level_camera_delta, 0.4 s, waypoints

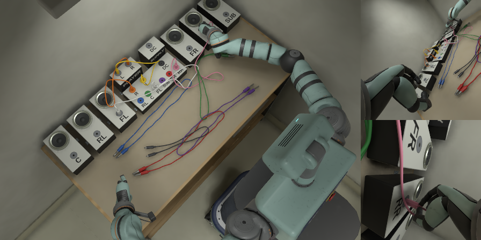R 127 1328 927, 33 58 75, -91 0 41, 0, tips 15 32 89, 16 47 91, 5 37 56. L -187 1191 180, -8 97 25, 29 26 -92, 12, tips 14 -22 90, 14 -57 91, 5 -37 62. Base. Camera 1421, 0 94 34, 100 0 0

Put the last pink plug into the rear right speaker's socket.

R500499499500500500514t500490502i499510501m500500507 L500500500500500500501t500500500i500500500m500500500 B500500500
